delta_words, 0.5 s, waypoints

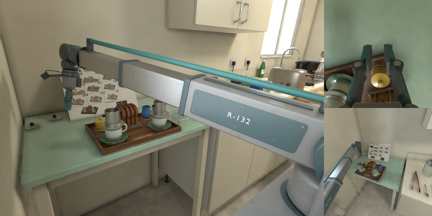R -414 258 763, -17 98 -7, -34 1 94, 19. Base. Camera 398, 0 33 95, 100 -1 0

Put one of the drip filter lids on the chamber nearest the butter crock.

R left 201 down 59 away 64 tipnear 9 tipleft 25 open 12 B500500500
